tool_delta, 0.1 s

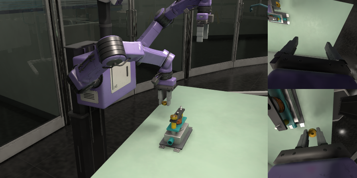R 136 488 1133, 1 100 0, -90 0 44, 29. L 343 215 1314, 0 100 0, 47 0 88, 94. Base. Camera 609, -1 35 94, 100 3 0

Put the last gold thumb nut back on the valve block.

R522452458500500500494 L500500500 B500500500
